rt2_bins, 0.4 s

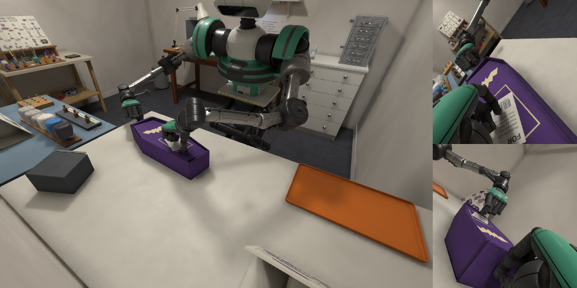R 510 -233 827, 26 62 -74, 29 68 67, 0, tips 9 45 122, 21 47 124, 6 44 70, -10 41 62, -21 40 57. L 543 31 851, 7 -14 -99, 33 94 -11, 29, tips 16 -16 107, 16 -77 108, 6 -44 75, -10 -40 66, -22 -39 60. Base. Camera 917 463 1272, -66 -47 -59, -59 80 3

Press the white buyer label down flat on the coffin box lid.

0 128 127 145 128 128 128 255 128 128 128 128 128 128 128 128 128 128 128 127 128 129 127 128 128 128 128 128 128 178 128 128 128 128 128 128 128 128 128 128 128 128 128 128 128 128 128 128
